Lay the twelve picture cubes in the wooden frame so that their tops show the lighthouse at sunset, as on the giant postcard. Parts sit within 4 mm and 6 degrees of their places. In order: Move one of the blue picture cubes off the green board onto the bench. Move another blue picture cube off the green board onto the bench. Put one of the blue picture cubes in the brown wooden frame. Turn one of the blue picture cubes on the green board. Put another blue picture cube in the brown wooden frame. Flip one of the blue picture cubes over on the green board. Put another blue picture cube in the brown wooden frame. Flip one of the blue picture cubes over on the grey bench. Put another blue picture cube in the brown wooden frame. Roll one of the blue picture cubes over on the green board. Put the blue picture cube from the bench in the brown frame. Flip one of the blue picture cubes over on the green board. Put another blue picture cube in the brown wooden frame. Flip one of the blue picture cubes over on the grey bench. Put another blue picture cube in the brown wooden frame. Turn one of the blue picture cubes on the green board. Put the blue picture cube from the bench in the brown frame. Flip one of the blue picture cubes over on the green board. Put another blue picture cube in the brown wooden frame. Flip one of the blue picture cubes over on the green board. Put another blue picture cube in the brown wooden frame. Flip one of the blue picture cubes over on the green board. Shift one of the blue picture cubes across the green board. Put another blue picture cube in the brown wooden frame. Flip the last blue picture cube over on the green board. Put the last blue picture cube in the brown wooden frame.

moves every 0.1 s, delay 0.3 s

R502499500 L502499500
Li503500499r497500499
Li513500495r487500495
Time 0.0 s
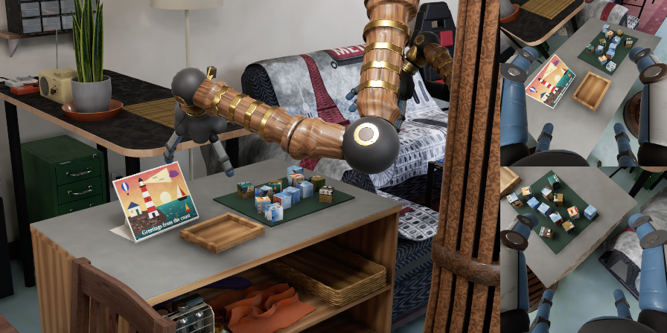C519 R593651821443582504563540567195t500390679i609500679m500609679r391500679e667626725 L469628682507562578585456528195t500610679i610500679m500390679r390500679e553600576

R501500499 Li523500489r477500489
Li529500483r471500483
Li523500484r477500484
hold
Li507500494r493500494
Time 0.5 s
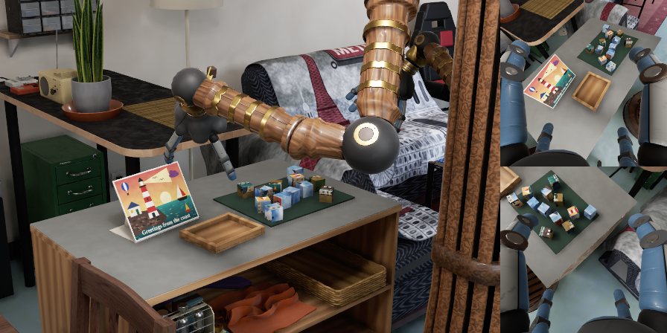C519 R593651821443582504563540567195t500390679i609500679m500609679r391500679e667626725 L469628683507562578585456528195t500610679i626500672m500390679r374500672e553600576

hold
Lt500499500m500501500
R499497498499500500500t500506500i494500500m500494500r506500500 L502497503499501503500t500494500m500506500
R494493496498499500500t500512500i489500500m500489500r511500500 L502494509498501507500t500489500m500512500
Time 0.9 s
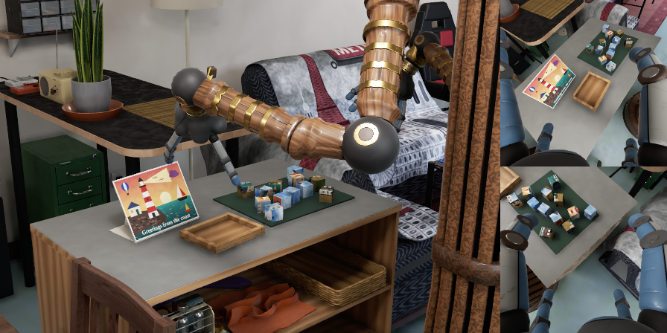C519 R593651821443582504563540567195t500390679i609500679m500609679r391500679e667626725 L469628682507562578585456528195t500610679i644500659m500390679r356500659e553600576

R484485491495498500500t500511500i489500500m500489500r511500500 L503490521496503515500t500489500m500512500
R473477485491497500500t500509500i489500500m500489500r511500500 L503485534494505525500t500491500m500511500
R468472482489497500500t500506500i489500500m500489500r511500500 L504480544491507531500t500494500m500511500
R468472482489497500500t500505500i489500500m500489500r511500500 L505477549489507533500t500495500m500511500
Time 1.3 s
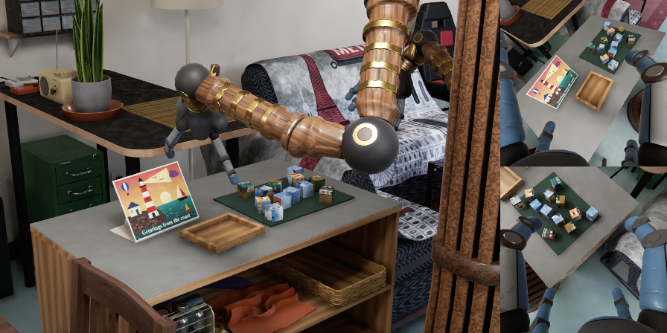C519 R591649819443582502562541567182t500399679i601500679m500601679r399500679e666626726 L469627685503565576589463527182t500601679i646500657m500399679r354500657e553600576

R473476484491497501500t500505500i489500500m500489500r511500500 L504477550488508534500t500495500m500511500
R482483488493497501500t500507500i489500500m500489500r511500500 L504478547487508532500t500493500m500511500
R491490493t500508500i489500500m500489500r511500500 L505481538489506527500t500492500m500512500
R497495497t500508500i489500500m500489500r511500500 L504486526493503518500t500492500m500512500e479505520
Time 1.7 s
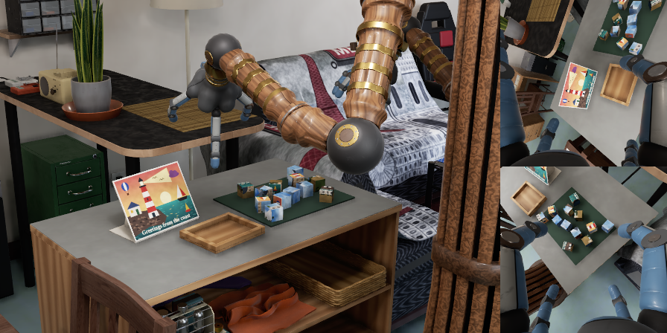C519 R577638811444582487560551562160t500408679i588500679m500588679r412500679e662624736 L469619705480572567598511518160t500592679i646500657m500413679r354500657e546602580

Rt500508500i489500500m500489500r511500500 L503491514496501510500t500492500m500512500
Rt500509500i489500500m500489500r511500500 Lt500492500m500512500
Rt500509500i488500500m500488500r512500500 L502498500500500502500t500492500m500512500
R501499500499500500500t500509500i488500500m500488500r512500500 Lt500492500m500512500
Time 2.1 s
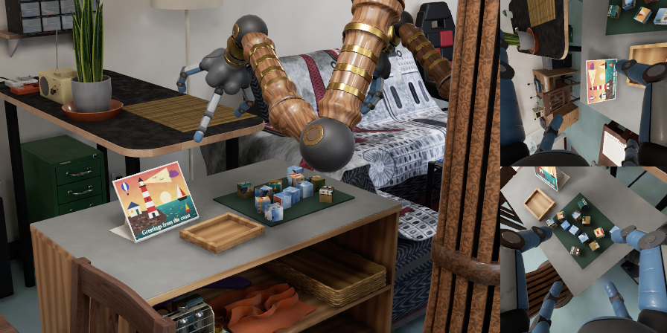C519 R572634809444581482559554561138t500417679i575500679m500575679r425500679e659623740 L469613719461571558589544506137t500583679i646500657m500426679r354500657e534605589

Rt500509500i488500500m500488500r512500500 Lt500492500m500512500
Rt500511500i487500500m500487500r513500500 Lt500489500m500512500
Rt500512500i487500500m500487500r513500500 Lt500489499m500513499
Rt500512500i487500500m500487500r513500500 Lt500488499m500513494
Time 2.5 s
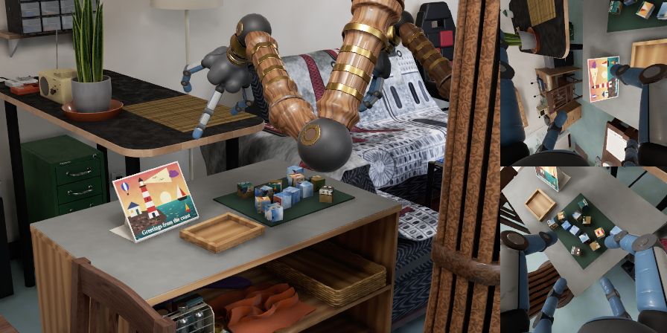C519 R572634808444581482559554560113t500428679i561500679m500561679r439500679e659623740 L469612719459571558588547505113t500573679i646500657m500440679r354500657e533605590

R504499499t500513500i487500500m500487500r513500500 L503498499t500488500m500512490
Rt500513499i487500499m500487499r513500499 L504498499t500489500m500511487
Rt500513499i494500499m500494499r506500499 Lt500489500m500505493
Rt500513500i495500500m500495500r505500500 Lt500488494m500504493
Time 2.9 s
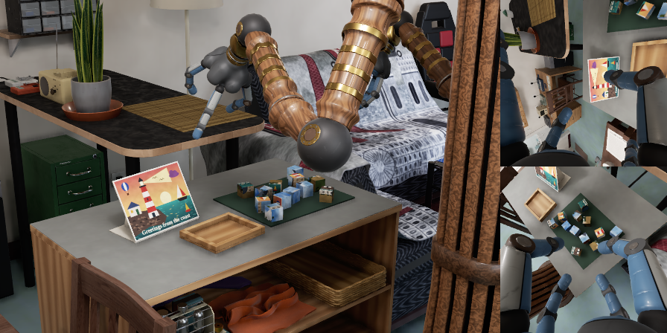C519 R572634809444581482559554560087t500441679i548500679m500548679r452500679e659623740 L469612720459571558588547505087t500561679i646500657m500454678r354500657e533605591

Rt500512500 Lt500488491m500503497
Rt500501500i494500499m500494499r506500499 Lt500490488m500503497
Rt500501500i499500500m500499500r501500500 Lt500491491m500501499
Rt500502500 Lt500496500i498500502m500505498r502500502
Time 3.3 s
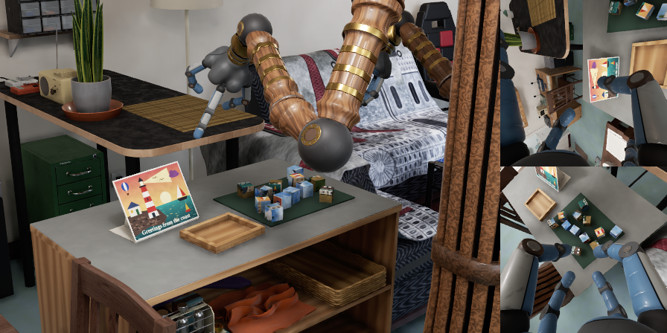C519 R573634809444581482558554560058t500459679i537500679m500537679r463500679e659623740 L469612719459571558588547506059t500544676i646500657m500465664r354500657e533605590

Lt500502502i499500500m500501500r501500500e502503504
Lt500500497e510511511
Lt500499497m500501499e518517519
Lt500500499i503500497m500499500r497500497e521520523
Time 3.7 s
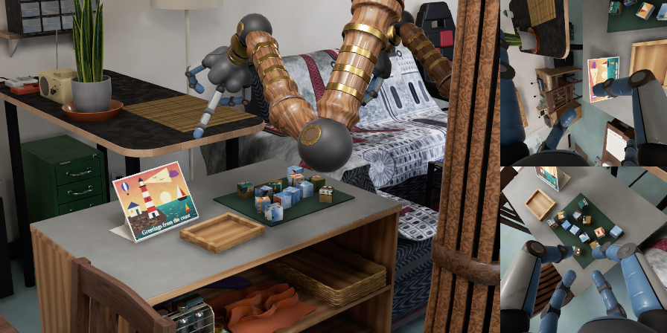C519 R573634809444581482558554560052t500463679i535500679m500535679r465500679e659623740 L469612719459571558588547505046t500534668i646500658m500469662r354500658e533605591

L502499500500500500500t500498498e521519525
Li505500496r495500496e521518526
Lt500498498e520516526
Lt500499499i505500496r495500496e519515526
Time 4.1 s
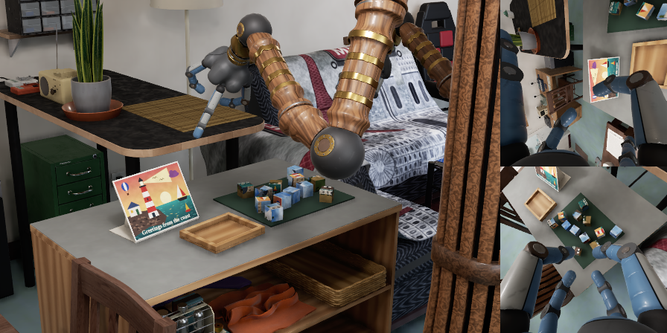C519 R573634809444581482559554560051t500465679i535500679m500535679r465500679e659623740 L469612719459571558588547505047t500535666i641500662m500469662r359500662e540611597

Le518514527
Le517512527
Le516511526
Le515509525
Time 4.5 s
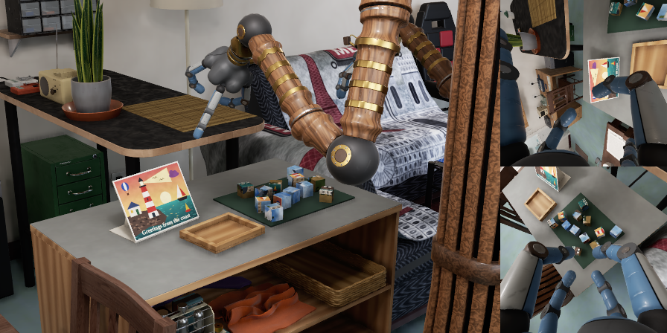C519 R573634809444581482559554560051t500465679i535500679m500535679r465500679e659623740 L469612719459570558588547505045t500533663i645500659m500468662r355500659e549618607

Le514508525
Le512507524
Le510506522
Le509505521
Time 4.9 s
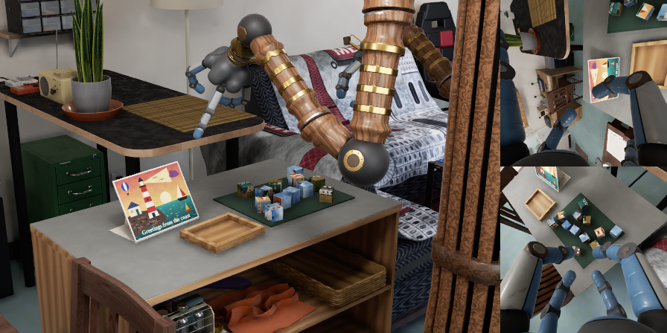C519 R573634809444581482558554560051t500465679i535500679m500535679r465500679e659623740 L469612720459570558588547505045t500532663i646500658m500468662r354500658e557622616

Le509505520
Le508504518
Le506503517
hold
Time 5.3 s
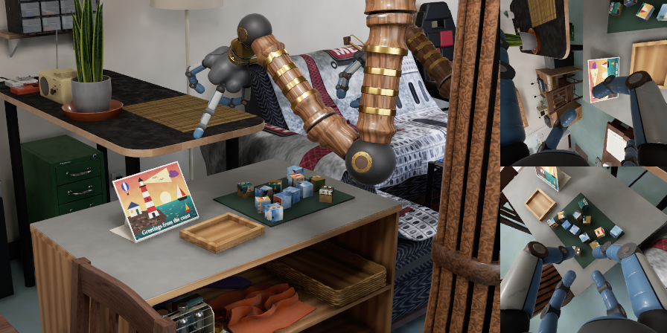C519 R573634809444581482558554560051t500465679i535500679m500535679r465500679e659623740 L469612720459570558588547505045t500532663i646500658m500468662r354500658e562625624

hold
hold
L500499500500501500500
L497497504500504502500
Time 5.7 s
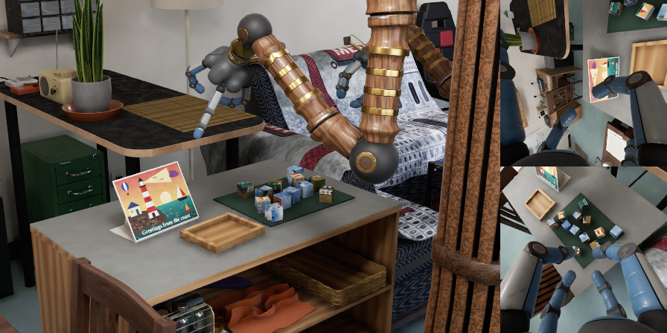C519 R573634809444581482558554560051t500465679i535500679m500535679r465500679e659623740 L469612720459571558588547505045t500532663i646500658m500468662r354500658e564626629

L493493511501508505500
L486488521501515509500
L480484530501521513500
L478481535502524516500
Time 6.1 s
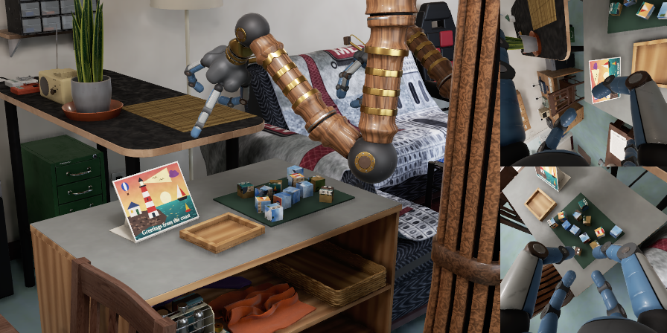C519 R573634808444581482558554560051t500465679i535500679m500535679r465500679e659623740 L469612720460570559588548503045t500532663i646500658m500468662r354500658e564626631

L479479537502525519500
L488477533498527520500
L503476526492530520500
L511480516490525516500
